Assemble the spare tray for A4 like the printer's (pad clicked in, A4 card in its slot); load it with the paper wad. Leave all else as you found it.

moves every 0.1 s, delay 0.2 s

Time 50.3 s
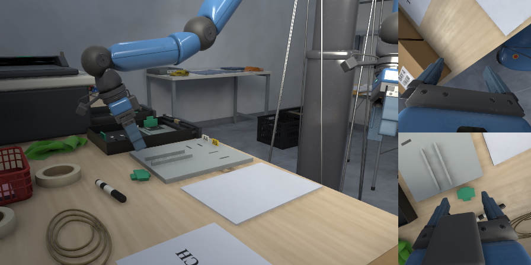C515 R459563447533593513537500407078e500491488 L593546404479593469530536588094e651510485

R500518500e500520500 L500519500e500520500
R500518500e500520500 L500518500e500520500
R500517500e501521501 L500516500e500520500
R500512500e501520501 L500512500e499519499
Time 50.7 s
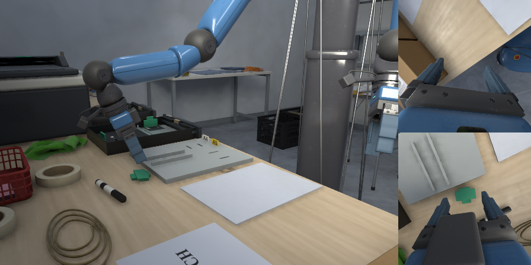C515 R459572447533593513537500407078e501502488 L593556404479593469530536588094e651521485

hold
hold
hold
R500501501
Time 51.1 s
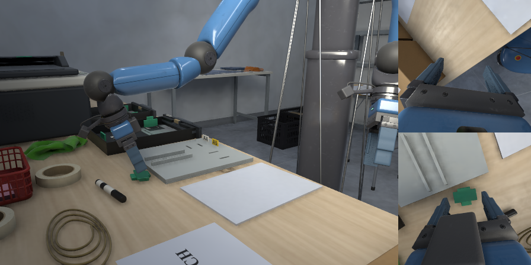C515 R459577447533593513537500407078e501507488 L593560403479593469530536588094e651526485

hold
R500502500
R500510500500500499500
R501517501
